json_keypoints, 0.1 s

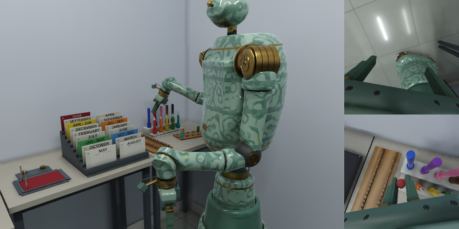R 299 -597 967, 44 -24 -86, -49 -87 0, 17. L 355 247 775, 0 0 -100, 0 -100 0, 110. Base. Camera 474 1031 1321, -17 -96 -23, -98 18 -1
{"right": {"points": [246.2, -568.1, 1070.8, 308.1, -581.1, 967.2, 290.0, -613.4, 967.1]}, "left": {"points": [355.0, 247.4, 894.7, 355.0, 182.4, 774.7, 355.0, 312.4, 774.7]}, "base": [0.0, 0.0, 0.000]}

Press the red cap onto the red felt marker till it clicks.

{"right": {"points": [245.6, -567.1, 1062.4, 303.3, -587.5, 958.7, 293.6, -605.0, 958.7]}, "left": {"points": [354.9, 247.5, 894.8, 354.9, 182.5, 774.8, 354.9, 312.5, 774.7]}}
